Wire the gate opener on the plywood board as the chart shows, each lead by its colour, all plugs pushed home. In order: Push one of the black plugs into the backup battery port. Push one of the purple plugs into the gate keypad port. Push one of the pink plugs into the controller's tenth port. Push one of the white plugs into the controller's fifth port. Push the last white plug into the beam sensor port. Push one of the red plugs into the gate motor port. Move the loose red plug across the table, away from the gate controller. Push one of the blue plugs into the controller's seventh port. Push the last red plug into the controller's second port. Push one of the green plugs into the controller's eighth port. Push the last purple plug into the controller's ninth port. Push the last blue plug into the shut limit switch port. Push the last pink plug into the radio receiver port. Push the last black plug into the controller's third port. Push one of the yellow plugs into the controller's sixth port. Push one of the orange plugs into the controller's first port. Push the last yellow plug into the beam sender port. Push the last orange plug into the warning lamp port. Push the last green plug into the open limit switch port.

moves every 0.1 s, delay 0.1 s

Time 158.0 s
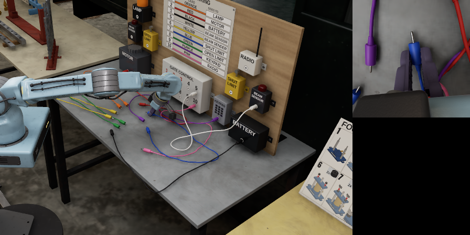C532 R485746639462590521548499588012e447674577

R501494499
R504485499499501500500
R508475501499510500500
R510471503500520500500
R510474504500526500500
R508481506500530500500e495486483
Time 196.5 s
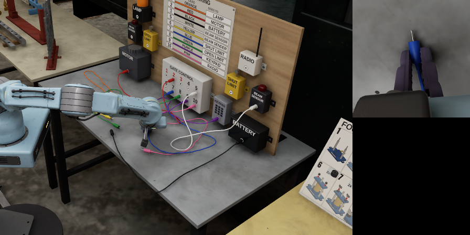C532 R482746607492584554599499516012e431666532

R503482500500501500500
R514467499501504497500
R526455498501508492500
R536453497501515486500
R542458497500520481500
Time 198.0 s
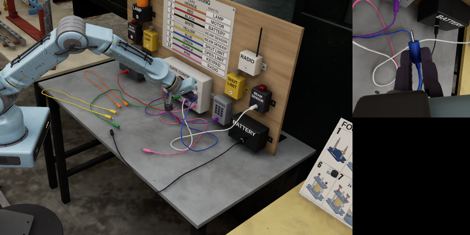C532 R531700601576564514563435457012e423627577

R524486498493510492500
R525486498493511492500e503510552
R524485500493511491500e504514544
R529486501492511492500e511521529
R537486506492510492500e520530515
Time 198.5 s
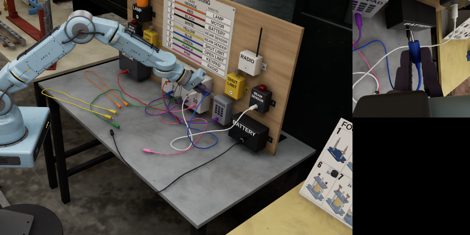C532 R544692601585553492544422456012e427633598

R538490509494509494500e523536509
R528496509496505497500e519531505
R516500508e512521501
R507501504e506510500
hold
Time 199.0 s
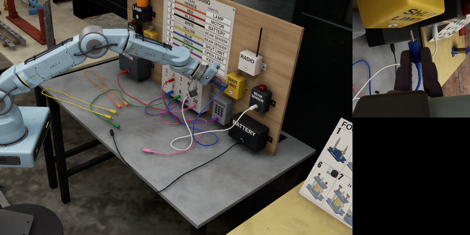C532 R557689604586547482536417457012e435646600

R500500500
hold
R500502500499501499500
R501504500497502498500
R502508501493504497500
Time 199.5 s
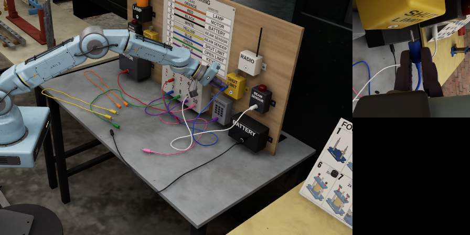C532 R557690604587546479535416459012e435647602

R502511499488506494500
R502511500484508491500
R503511501482509489500
R503509502485508491500
R503508502492504494500
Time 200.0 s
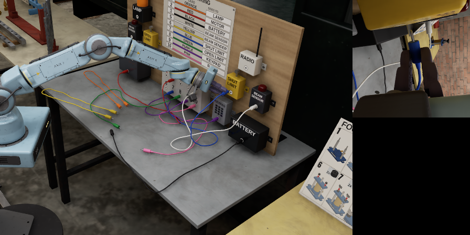C532 R559696605587525458518404479012e436661618

R503506502
hold
R501502501
R502500501
R502500502
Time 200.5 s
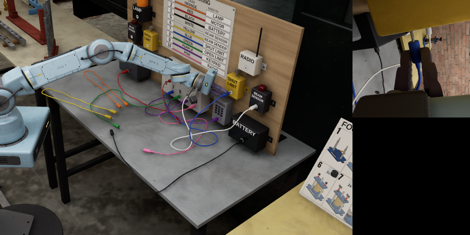C532 R560698605587522457515403481012e437665619

R502500502
R503500503
R504499503500500500500
R504499502
hold
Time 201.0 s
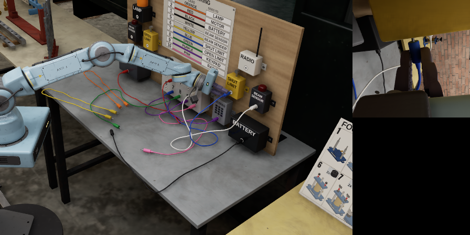C532 R561698606587523456516403481012e438666618

R502499501
hold
hold
R503500502
R505500504
